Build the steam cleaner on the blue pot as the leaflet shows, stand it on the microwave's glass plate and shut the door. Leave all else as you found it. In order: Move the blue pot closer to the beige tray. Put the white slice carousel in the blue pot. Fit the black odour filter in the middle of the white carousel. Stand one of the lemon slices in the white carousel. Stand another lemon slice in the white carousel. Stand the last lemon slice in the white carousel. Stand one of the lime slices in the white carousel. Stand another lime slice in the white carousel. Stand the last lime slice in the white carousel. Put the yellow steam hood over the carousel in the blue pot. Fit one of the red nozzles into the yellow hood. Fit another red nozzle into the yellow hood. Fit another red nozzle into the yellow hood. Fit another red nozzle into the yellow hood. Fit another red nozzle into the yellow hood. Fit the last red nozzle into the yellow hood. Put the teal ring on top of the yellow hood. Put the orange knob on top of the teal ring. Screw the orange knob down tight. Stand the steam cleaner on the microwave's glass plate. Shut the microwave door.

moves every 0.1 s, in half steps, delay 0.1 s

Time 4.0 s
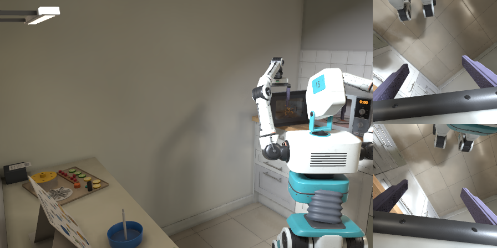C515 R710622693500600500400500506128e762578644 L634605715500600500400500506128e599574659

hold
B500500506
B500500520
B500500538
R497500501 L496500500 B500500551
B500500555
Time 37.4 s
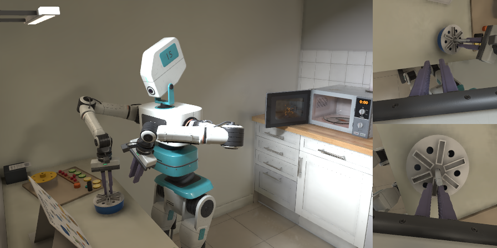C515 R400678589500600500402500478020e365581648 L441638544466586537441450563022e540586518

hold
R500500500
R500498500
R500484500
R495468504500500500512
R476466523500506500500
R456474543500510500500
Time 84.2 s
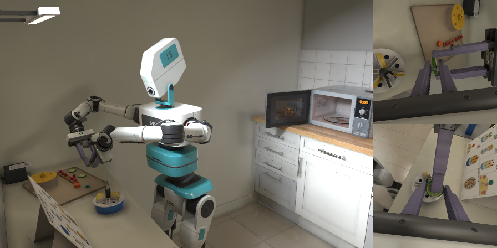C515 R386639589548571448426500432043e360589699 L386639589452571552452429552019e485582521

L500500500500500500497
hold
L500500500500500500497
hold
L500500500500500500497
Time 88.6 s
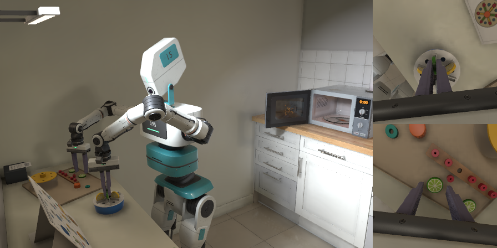C515 R341683664500600500404500529055e376603730 L406668566500600500403500478008e467563544

hold
R500508500 L499504502
R500516500 L498508503
R500524500 L498512506
R500526500 L497514508
R500522500 L500514504
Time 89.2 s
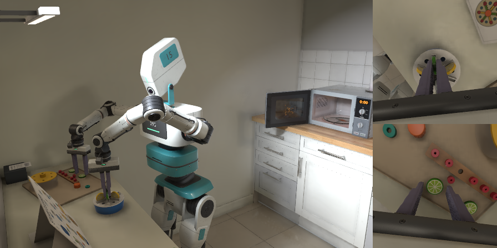C515 R341686664500600500404500529055e375603730 L405669567500600500403500478008e466563545

R498514499 L499514502
R500508500 L500516500
L500514500
R500500500 L500510500
R500500500500500500497 L500506500500502500512
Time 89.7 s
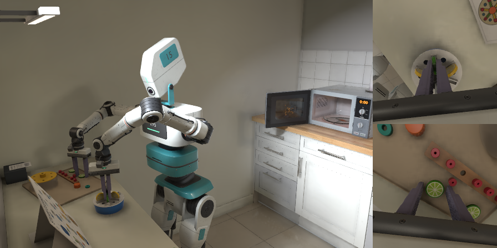C515 R342690664500600500404500529055e375604729 L405673568500600500403500478008e464565545

L500504500
L500504500500500500500
R500500500500500500496
hold
R500498500500500500497
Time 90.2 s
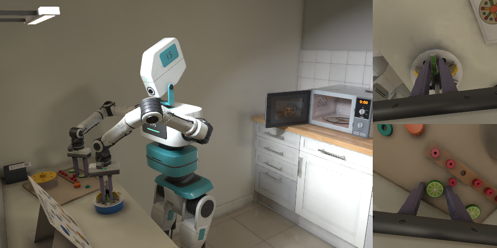C515 R342690664500600500404500529051e375604729 L405675568500600500402500478020e464566545

hold
R498500499500500500497
hold
R500500500500500500497
hold
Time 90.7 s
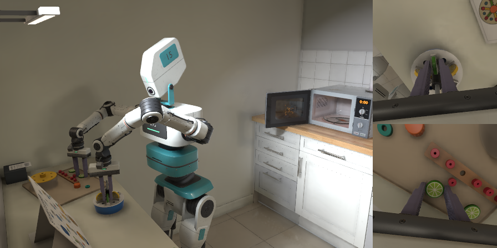C515 R341690664500600500404500529043e375604729 L405674568500600500402500478020e464566545

hold
R500498500 L500496500
R500484500 L500480500
R501464498 L500460500
R502442497 L500436500
R505428492498498499500 L502420501
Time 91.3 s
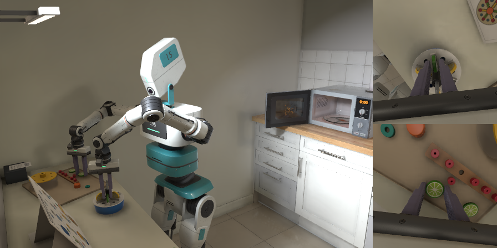C515 R341686664500600500404500529043e375603730 L405670568500600500402500478020e465563545

R512428474492488497500 L499418502501502503500
R521438456483480496500 L495424504501508506503
R531448437477472495500 L490438508504516512500
R538454422474466493500 L486452510507524519500
R539458413471464493500 L482466513508532524500
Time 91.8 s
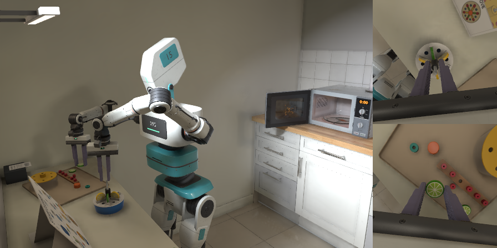C515 R346668655503599488401505515043e376603731 L404649569494600502401495484020e474555544

R541458414469462492500 L479474518509538530503
R542458415469462492500 L479478522510540533503
R542458415468464494500e486480477 L479478522511540531503
R542456415468464494500 L480476520509540530503
R542454415469462492500 L480476520510538533503
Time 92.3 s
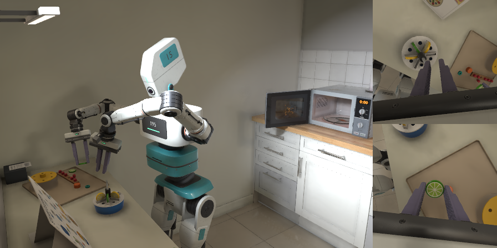C515 R358656631518592465403510477043e372599725 L398641574471594517407468518020e485558534

R544456417469462492500 L482476521511538531500
R543458418469464492500 L483474520511540531500
R542460423471466493500 L483474522510540533500
R545464427474470495500 L484476521509538530500
R545472434479478496500 L486480517508532524500
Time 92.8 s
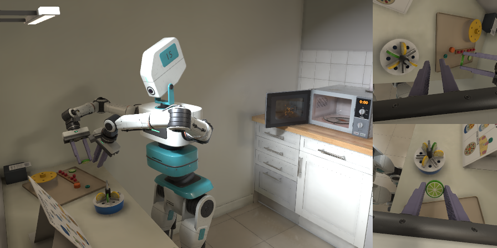C515 R370644608540577451419505442043e365594714 L393634580454580540433440544023e492571523

R544480438486486496500e483488456 L491484513507524519500
R546490444492492497500e486482458 L496490507504512512500
R544496450e489486462 L499498502
R535498463
R523500475
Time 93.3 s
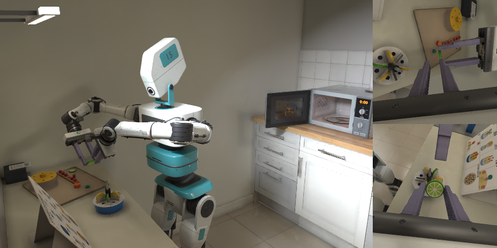C515 R383639592548571448427500432043e360591701 L391630583451570552452429552023e493580519

R513500487
hold
hold
hold
hold
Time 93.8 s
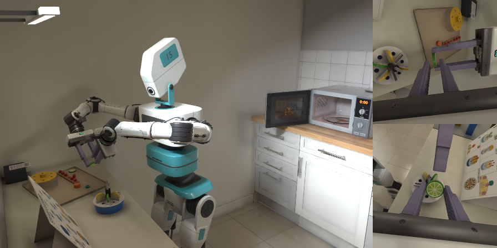C515 R386639588548570448427500432043e359590698 L391631583452570552452429552023e493580519

L494510506
L489520514
L483530520
L479532522
L482528521
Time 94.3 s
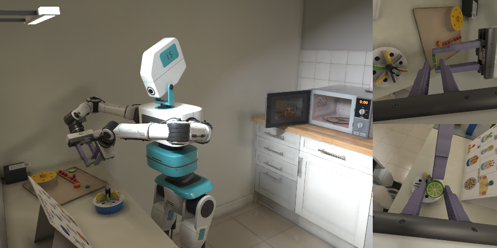C515 R386639588548570448427500432043e359590698 L389635586452571552452429552023e490581519

L485522516500500500497
L492512509500500500496
hold
L500500500500500500497
hold
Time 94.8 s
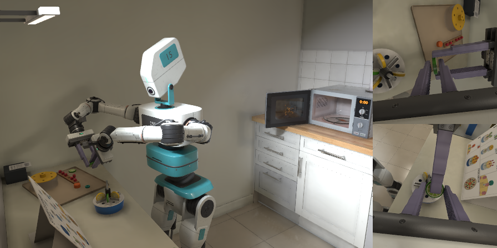C515 R386639588548570448427500432043e359590698 L386640589452571552452429552019e485582521

L500500500500500500497
hold
L500500500500500500497
hold
L500500500500500500497
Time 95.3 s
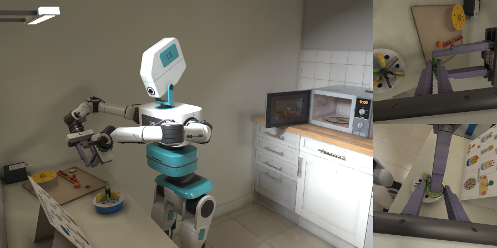C515 R386639588548570448427500432043e359590698 L386640589452571552452429552010e485582521

hold
hold
R500500500500500500514
hold
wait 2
R497498501 L501498498
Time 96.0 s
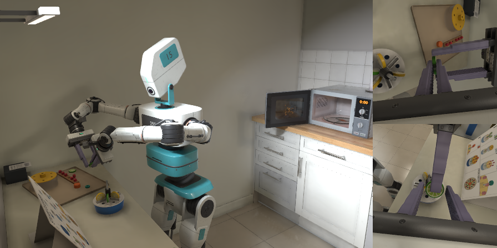C515 R386639588548570448427500432057e359590698 L386640589452571552452429552008e485582521

R489486510 L507490493
R482474521 L513482487498500499500
R468468539503504502500 L524482485493500493500
R455472555508506503497 L534486484487500487500
R447494571512512503500 L541502491476500478500
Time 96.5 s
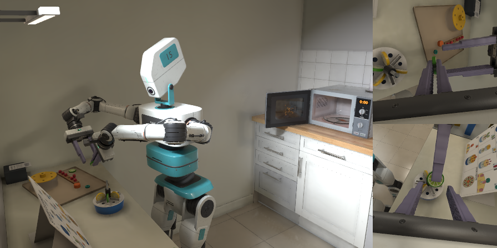C515 R382635593547571448426500433057e361590703 L389637587453573550450432553008e488580521

R443520582517518506500 L546518499467502470500e473432542
R439534587522520507500 L546524503464502467500
R438538589523520508500 L547524501464500467500
R439538587525520509500 L547524497464500467500
R441536588525522509500 L544524498466500468500
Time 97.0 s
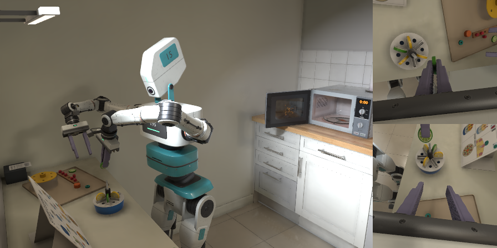C515 R366639615535581454416505446054e367594717 L401640586476594526437465569008e482564531

R440536590523522508500 L536532499471500474500
R440536590522522510500 L531542501478500479500
R440536590522520510500 L521552501485500486500
R440534590523520508500 L512562500491500492500
R440534590523522508500 L504570500
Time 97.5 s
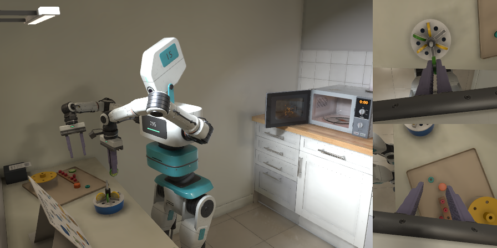C515 R349649640519592467406508466054e373599727 L411651585498600502432498573008e470559544

R440534590523522508500 L500572500
R440534590523522508500 L500558500
R442534591523520508500 L502540501
R442534591522520510500 L500520500
R444536588522520510500 L500506500
